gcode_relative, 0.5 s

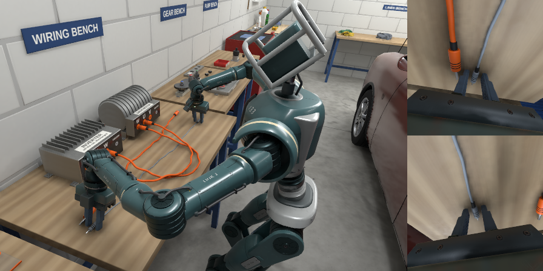R 457 -357 15, -1 -26 -97, 100 -3 0, 28. L 484 432 14, 1 27 -96, -100 3 0, 28. Base. Camera 3 875 685, 28 -82 -50, -93 -35 6

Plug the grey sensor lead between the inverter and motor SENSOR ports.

T1 G91 G1 X0.0 Y0.0 Z0.0 A0.0 B0.0 C0.0 S0.4
T2 G91 G1 X-0.2 Y-0.1 Z0.7 A0.0 B0.0 C0.0 S0.2
